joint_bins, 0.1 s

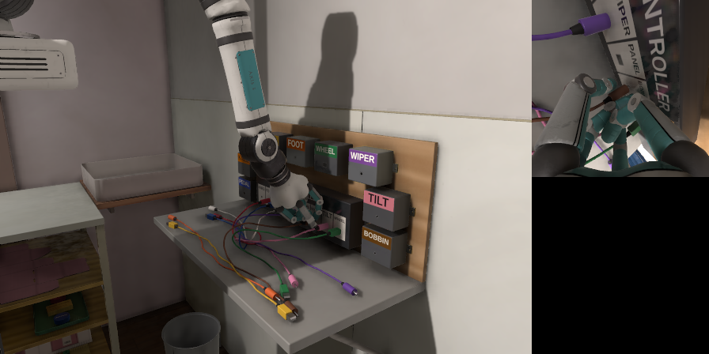R joints 14 72 96 -21 -25 79, 661 -107 76, 59 1 -81, 26 -95 18, 23, tips 0 -22 148, -20 6 98, 10 13 145, -12 16 146, 10 3 130. Torso joints 970. Base. Camera 85 -833 415, 51 83 -24, 85 -53 -2

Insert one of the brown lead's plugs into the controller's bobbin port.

127 128 129 131 127 136 47 128 128 128 128 128 128 127 128 128 128 128 128 128 128 128 128 128 128 128
